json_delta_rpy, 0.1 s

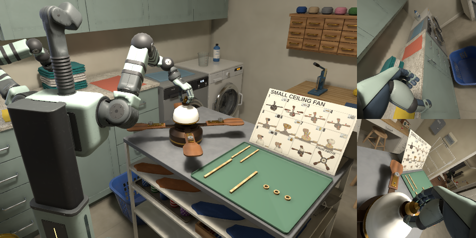R 471 -358 232, 0 0 -100, -27 -96 0, 34, tips 13 16 105, 18 63 105, 3 63 105, -10 62 102. L 426 331 282, 0 0 -100, -99 -17 0, 48, tips 13 -9 104, 17 -70 106, 4 -70 105, -10 -71 103. Base. Camera -764 -667 712, 87 25 -42, 27 -96 -1

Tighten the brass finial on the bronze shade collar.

{"right": {"position": {"x": 1.0, "y": -0.8, "z": 0.7}, "rotation": {"roll": -0.1, "pitch": 0.1, "yaw": 10.8}, "grip": 0.52, "thumb": {"thumb_x": -0.1, "thumb_y": -1.9, "thumb_z": 0.0}, "index": {"index_x": 0.2, "index_y": 1.5, "index_z": 0.0}, "middle": {"middle_x": 0.0, "middle_y": 1.1, "middle_z": 0.0}, "ring": {"ring_x": 0.0, "ring_y": 2.3, "ring_z": 0.0}}}
